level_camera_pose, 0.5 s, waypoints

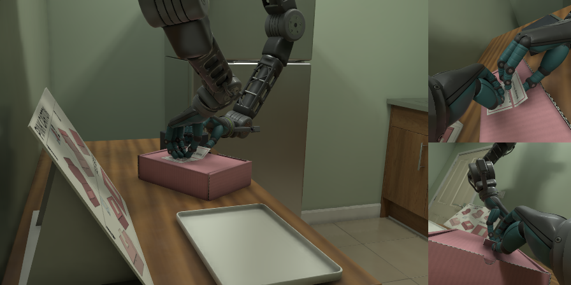R -34 271 1147, -37 55 -75, -48 -80 -35, 22, tips 15 27 125, 21 64 125, 4 64 125, -12 64 121. L -66 288 1110, -2 100 3, 85 3 -52, 0, tips 16 -42 121, 21 -55 123, 5 -57 123, -12 -61 121. Base. Camera 365, 0 23 97, 100 -2 0
R492568537463555425452420465022t500500500i500500500m500500500r500500500 L483572527498600503585503448000t500500500i500500500m500500500r500500500 B500500500

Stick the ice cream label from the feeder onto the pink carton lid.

R499564546464555425452420464009t504508497 L483574527497600502585503448007t500505502i500497502m500497502
